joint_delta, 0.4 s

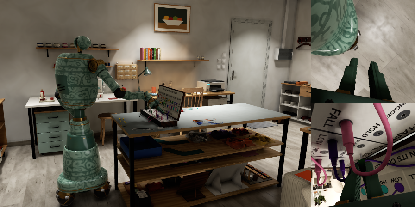R joints 7 45 -4 79 18 -82 106, 406 -665 893, 21 -75 -63, 96 27 0, 11. L joints -13 10 -16 59 27 -60 27, 106 259 554, -19 0 -98, -1 100 0, 20. Torso joints 419. Base. Camera -1311 -1936 1404, 77 60 -20, 62 -79 1

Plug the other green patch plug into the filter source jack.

R508496494489494506499489
